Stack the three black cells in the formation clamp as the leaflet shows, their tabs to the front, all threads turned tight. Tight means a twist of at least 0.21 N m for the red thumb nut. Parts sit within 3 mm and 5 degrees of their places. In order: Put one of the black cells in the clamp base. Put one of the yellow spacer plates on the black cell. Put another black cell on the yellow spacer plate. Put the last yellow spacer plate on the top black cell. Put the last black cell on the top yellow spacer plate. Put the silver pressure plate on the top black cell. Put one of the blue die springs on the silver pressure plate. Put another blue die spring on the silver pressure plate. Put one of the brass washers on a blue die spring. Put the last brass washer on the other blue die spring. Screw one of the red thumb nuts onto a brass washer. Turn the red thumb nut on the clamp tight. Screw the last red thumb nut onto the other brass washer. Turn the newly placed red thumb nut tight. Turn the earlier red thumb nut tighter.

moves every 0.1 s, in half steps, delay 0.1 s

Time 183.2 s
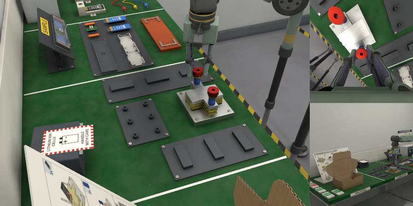C540 R529622430500600500406500534027e528567520

R499500497500616500500
R498500499500618500500e500500500
R498500499500618500500e500500500
R498500499500616500500e496508500
R498500499500606500500e500500500
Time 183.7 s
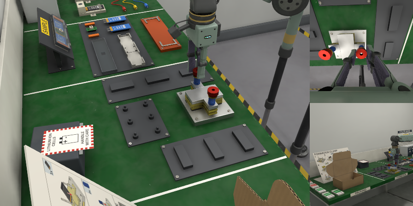C540 R529622430500600500483500599027e528567520

R498500499500576500500
R498500499499552502500e502496501
R498500499499540502500e493516501
R498500499500540500500
R498500499500540500500e502498501
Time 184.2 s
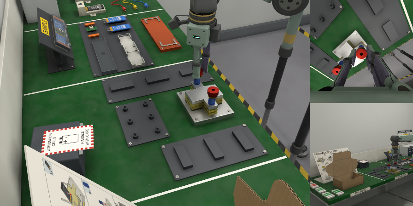C540 R529622430500600500540500592027e528568520

R498500499500540500500
R498500499500538500500
R498500499499536502500
R498500499499538502500
R498500499500538500500
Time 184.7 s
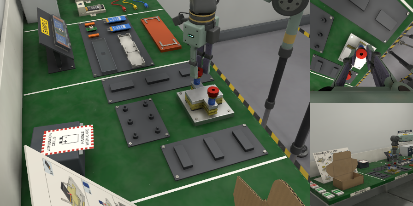C540 R529622430500600500569500573027e529565520

R498500499500538500500
R498500499500534500500e502494501
R498500499500526500500e497506501
R498500499499518502500e495512502
R498500499499514502500e493516501
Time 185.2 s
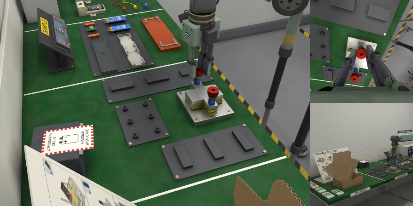C540 R529622430500600500586500551027e529563520

R498500499500514500500
R498500499500514500500
R500500500500498500500
hold
hold
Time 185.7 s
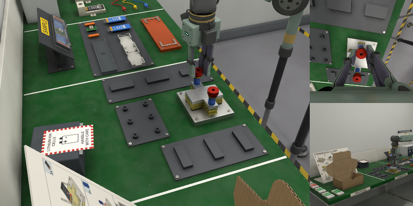C540 R529622430500600500589500545027e529565520

hold
hold
R500500500500498500512
hold
hold
hold
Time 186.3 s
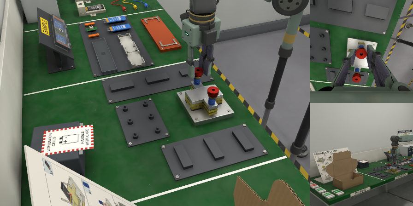C540 R529622430500600500589500546034e529565520

hold
hold
R500486500
R500472500500498500500
R501460498500488500500
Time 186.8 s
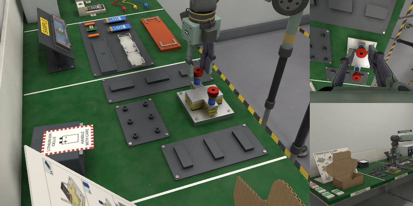C540 R529620430500600500589500546039e529565520

R500456496500470500500
R503470490500444500500
R505490487500422500500e483530481
R503500486500406500500e480540479
R503502486500400500500e481540477
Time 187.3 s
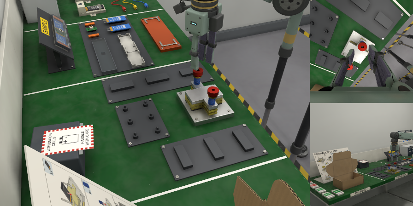C540 R530613428500600500558500582039e528566518

R506500485500396500500
R504500484500396500500e492514482
R504500484500396500500e497500485
R504500484500396500500e497500485
R504500484500398500500e500494488
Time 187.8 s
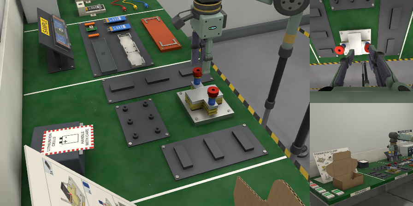C540 R531613424500600500467500595039e525572512

R504502484500398500500e497502485
R506500485500396500500e499498486
R506500485498394499500e499498486
R504498484498396499500
R504500484500398500500e499498486
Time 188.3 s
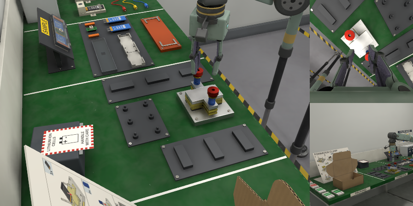C540 R533613420500600500404500529039e524571508

R504502484499396502500e500498484
R506500485499398502500e497504485
R504500484500394500500e500496484
R504500484500398500500e499500486
R506498485500396500500e496510482
